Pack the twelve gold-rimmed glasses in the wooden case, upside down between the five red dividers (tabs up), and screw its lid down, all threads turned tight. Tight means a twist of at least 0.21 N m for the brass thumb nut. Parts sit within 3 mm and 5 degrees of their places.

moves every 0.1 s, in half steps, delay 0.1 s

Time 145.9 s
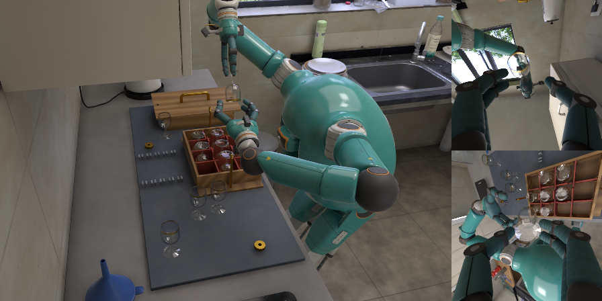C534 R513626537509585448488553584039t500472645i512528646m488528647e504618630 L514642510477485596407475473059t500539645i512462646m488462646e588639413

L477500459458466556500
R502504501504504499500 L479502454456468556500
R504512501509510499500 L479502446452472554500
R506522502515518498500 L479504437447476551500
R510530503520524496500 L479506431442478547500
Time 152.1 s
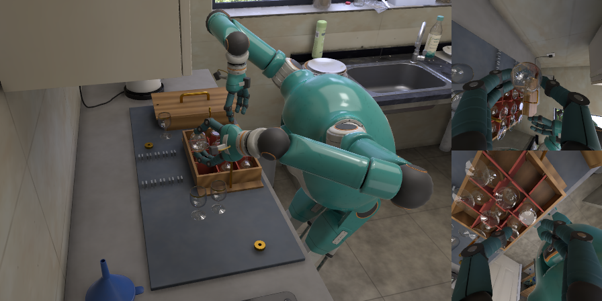C534 R518663540501600497548502588047t500468646i512531646m488531647e502614615 L493646471429535561485408536039t500528645i512472646m488472647e606637414

R493412504475468507500 L530486578565510465500
R493416504473466506500 L529490576562514460500
R491416501471464506500 L528490573560518460500
R489418503471464506500 L528494571559520457500
R491420503472466508500 L528494573558522455500
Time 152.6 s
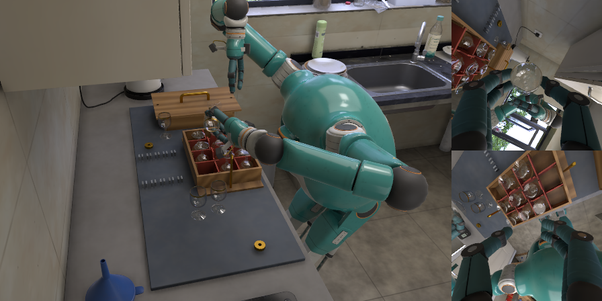C534 R515639541501596473518527595047t500467646i512532646m488531647e506612624 L502643492445514583454413484039t500528645i512472646m488472647e603638414

R491422503472466508500e507500519 L527496571554522452500
R491424501475468507500 L527498571549526448500e449498501
R493436502477474506500 L525500568544530446500
R496456501484480504500 L525500568541534448500
R496474501491488501500 L524504566539532447500
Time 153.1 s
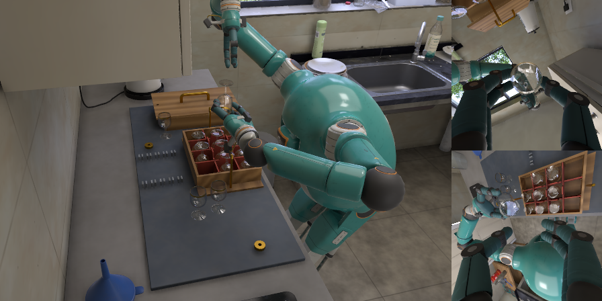C534 R513619541507587452489549587047t500467646i512532646m488531647e507613629 L510642513471491595413462470039t500528645i512472646m488472647e587639413

L523502563536530450500
L520502552529526459500
L516502538522520469500
L508500521514510481500
R501500498 L503500509
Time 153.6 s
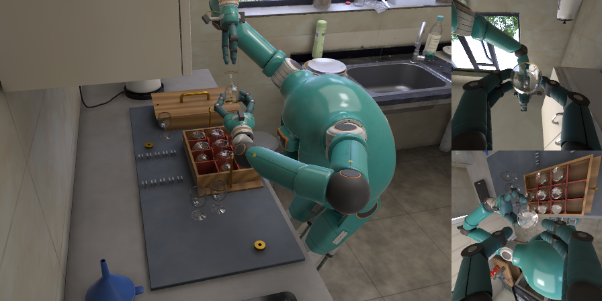C534 R513618541508587451487550586047t500467646i512532646m488531647e507613629 L515642526485474596401500485039t500528645i512472646m488472647e573643415

hold
hold
hold
R497516497496500499500
R494530492495498496500
R493532489497498497500
